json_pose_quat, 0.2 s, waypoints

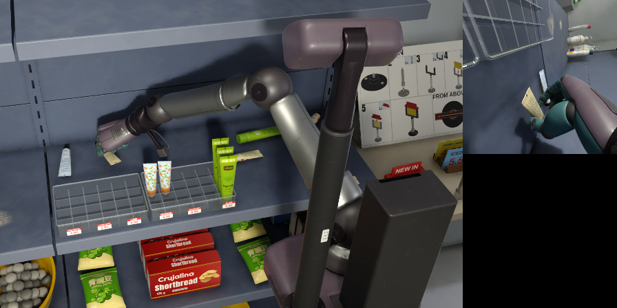R 612 476 889, 57 19 -80, -30 95 1, 11, tips 15 27 124, 16 63 125, 7 43 67, -10 40 59, -21 40 54. Base. Camera -769 577 1967, 74 -25 -62, -29 -96 4
{"arm": {"position": [0.612, 0.476, 0.889], "rotation": [0.314, -0.143, 0.937, 0.055], "gripper": 0.011, "thumb": [0.015, 0.027, 0.124], "index": [0.016, 0.063, 0.125], "middle": [0.007, 0.043, 0.067], "ring": [-0.010, 0.040, 0.059], "little": [-0.021, 0.040, 0.054]}, "base": [0.000, 0.000, 0.000]}

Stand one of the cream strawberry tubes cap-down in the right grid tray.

{"arm": {"position": [0.574, 0.436, 0.914], "rotation": [0.167, -0.102, 0.979, 0.048], "gripper": 0.000, "thumb": [0.016, 0.038, 0.122], "index": [0.017, 0.053, 0.122], "middle": [0.007, 0.043, 0.064], "ring": [-0.010, 0.041, 0.057], "little": [-0.021, 0.041, 0.052]}}
